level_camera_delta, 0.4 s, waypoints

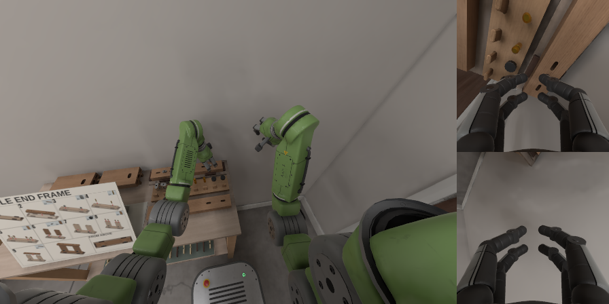R 145 410 461, -6 71 70, -72 -52 46, 18, tips 18 -17 146, 18 17 146, -18 17 147, -18 -17 147. L -97 632 467, 18 98 9, -56 3 82, 17, tips 18 17 146, 18 -17 147, -18 -16 147, -18 17 147. Base. Camera 1586, 0 75 66, 100 0 0

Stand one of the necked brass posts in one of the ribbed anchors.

R500500500500500500501t500501501i500500501m500500500r500500500 L462495485502420504499t500501500i500500500m500500500r500501499 B500500500
